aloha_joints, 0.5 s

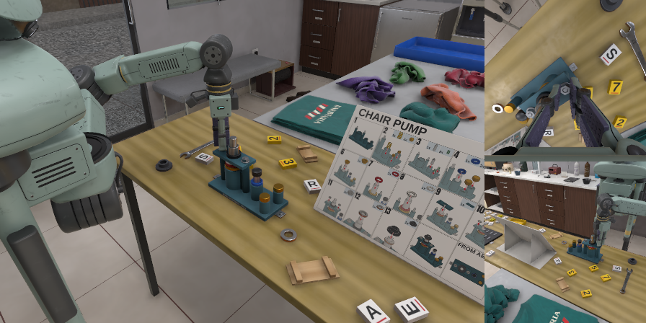R joints -69 103 68 118 68 103 164, 612 52 135, 0 0 -100, 61 79 0, 15. Torso joints 577. Base. Camera 83 -575 598, 58 61 -54, 71 -70 -2
[-1.207, 1.791, 1.181, 2.060, 1.184, 1.798, 2.859, 0.13, 0.577, 0.000, 0.000, 0.000]

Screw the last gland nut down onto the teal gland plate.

[-1.249, 1.899, 1.239, 2.059, 1.123, 1.693, 2.201, 0.25, 0.578, 0.000, 0.000, 0.000]
